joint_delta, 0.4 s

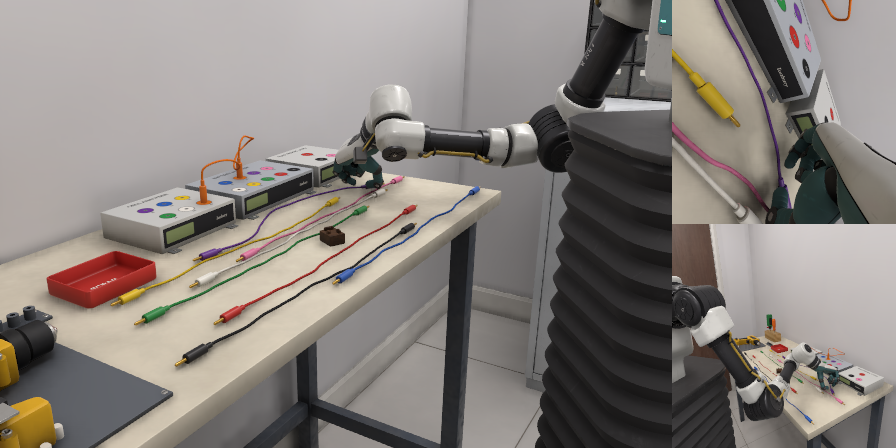R joints 5 25 94 -18 -84 31, 394 -500 7, -31 -37 -88, 77 -63 -1, 13, tips 17 27 106, 17 67 108, 6 44 74, -10 41 66, -21 40 59. Torso joints 362. Base. Camera 599 807 390, -11 -94 -33, -99 12 -1

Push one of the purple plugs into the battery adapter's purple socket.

R539482458469452548498t500501499i500499500m500500501r500499500l500500501 B500500500
